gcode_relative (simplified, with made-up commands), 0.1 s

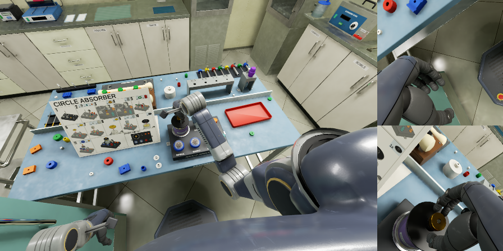R 521 -116 161, 0 0 -100, 100 9 0, 37, tips 15 21 124, 24 73 126, 6 72 125, -10 40 66, -22 39 59. L 157 252 93, -47 0 -88, -88 0 47, 40, tips 15 -19 124, 21 -74 125, 4 -74 126, -12 -75 122, -27 -77 109. Base. Head -18 56. Camera 98 -22 738, 53 -17 -83, -31 -95 0

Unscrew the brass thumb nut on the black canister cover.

T1 G91 G1 X-0.3 Y0.0 Z0.0 A0.2 B0.1 C-11.3 S36.8
T2 G91 G1 X0.0 Y0.0 Z0.0 A0.0 B0.0 C0.0 S40.3
